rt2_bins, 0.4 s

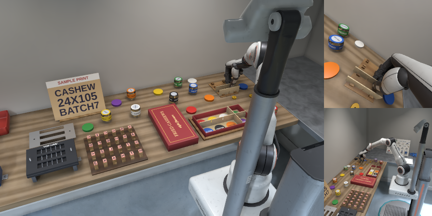R 707 -335 42, 0 -1 -100, 100 1 0, 0, tips 21 56 177, 34 75 179, 9 76 178, -14 57 94, -31 56 84. Camera -435 537 914, 74 -29 -61, -35 -93 1

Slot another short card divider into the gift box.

0 111 140 166 129 126 103 255 129 140 123 126 122 125 128 122 125 128 128 124 129 129 124
